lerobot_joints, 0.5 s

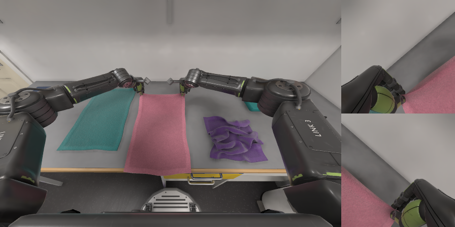R joints 89 21 -101 72 53 -51 64, 672 -71 894, 14 2 -99, 99 10 14, 0, tips 16 33 124, 21 48 125, 4 49 126, -13 47 122, -28 49 109. L joints 86 35 -95 77 55 -48 51, 674 180 897, 14 -2 -99, -98 10 -14, 0, tips 16 -37 124, 22 -50 125, 4 -49 126, -12 -47 122, -27 -50 110. Torso joints 380. Base. Head 0 49. Camera 105 1 1346, 66 0 -75, 0 -100 0
{"right_j1.pos": 89.5, "right_j2.pos": 20.7, "right_j3.pos": -101.3, "right_j4.pos": 72.2, "right_j5.pos": 52.9, "right_j6.pos": -51.3, "right_j7.pos": 63.6, "right_grip.pos": 1, "right_thumb_x.pos": 15.5, "right_thumb_y.pos": 33.0, "right_thumb_z.pos": 123.8, "right_index_x.pos": 21.1, "right_index_y.pos": 48.2, "right_index_z.pos": 125.0, "right_middle_x.pos": 4.2, "right_middle_y.pos": 48.7, "right_middle_z.pos": 125.8, "right_ring_x.pos": -12.9, "right_ring_y.pos": 46.8, "right_ring_z.pos": 121.9, "right_little_x.pos": -27.6, "right_little_y.pos": 48.8, "right_little_z.pos": 109.3, "left_j1.pos": 85.9, "left_j2.pos": 35.4, "left_j3.pos": -94.6, "left_j4.pos": 76.8, "left_j5.pos": 54.5, "left_j6.pos": -48.1, "left_j7.pos": 51.1, "left_grip.pos": 0, "left_thumb_x.pos": 15.6, "left_thumb_y.pos": -37.1, "left_thumb_z.pos": 123.8, "left_index_x.pos": 21.6, "left_index_y.pos": -49.6, "left_index_z.pos": 125.4, "left_middle_x.pos": 4.2, "left_middle_y.pos": -48.8, "left_middle_z.pos": 125.9, "left_ring_x.pos": -12.5, "left_ring_y.pos": -47.2, "left_ring_z.pos": 121.7, "left_little_x.pos": -27.2, "left_little_y.pos": -49.5, "left_little_z.pos": 109.6, "t1.pos": 379.7, "forward.pos": 0.0, "left.pos": 0.0, "turn_left.pos": 0.0, "pan.pos": 0.0, "tilt.pos": 48.7}

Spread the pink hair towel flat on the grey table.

{"right_j1.pos": 89.6, "right_j2.pos": 20.8, "right_j3.pos": -101.3, "right_j4.pos": 72.4, "right_j5.pos": 52.8, "right_j6.pos": -51.3, "right_j7.pos": 63.6, "right_grip.pos": 0, "right_thumb_x.pos": 21.5, "right_thumb_y.pos": 77.2, "right_thumb_z.pos": 98.9, "right_index_x.pos": 18.0, "right_index_y.pos": 23.0, "right_index_z.pos": 111.2, "right_middle_x.pos": 5.5, "right_middle_y.pos": 34.8, "right_middle_z.pos": 117.7, "right_ring_x.pos": -12.9, "right_ring_y.pos": 46.8, "right_ring_z.pos": 121.9, "right_little_x.pos": -27.5, "right_little_y.pos": 49.5, "right_little_z.pos": 109.3, "left_j1.pos": 85.9, "left_j2.pos": 35.5, "left_j3.pos": -94.6, "left_j4.pos": 76.9, "left_j5.pos": 54.4, "left_j6.pos": -48.1, "left_j7.pos": 51.2, "left_grip.pos": 0, "left_thumb_x.pos": 21.4, "left_thumb_y.pos": -80.4, "left_thumb_z.pos": 97.9, "left_index_x.pos": 17.5, "left_index_y.pos": -23.6, "left_index_z.pos": 111.1, "left_middle_x.pos": 5.3, "left_middle_y.pos": -34.0, "left_middle_z.pos": 117.3, "left_ring_x.pos": -12.5, "left_ring_y.pos": -47.9, "left_ring_z.pos": 121.7, "left_little_x.pos": -27.1, "left_little_y.pos": -49.5, "left_little_z.pos": 109.6, "t1.pos": 379.8, "forward.pos": 0.0, "left.pos": 0.0, "turn_left.pos": 0.0, "pan.pos": 0.0, "tilt.pos": 48.7}
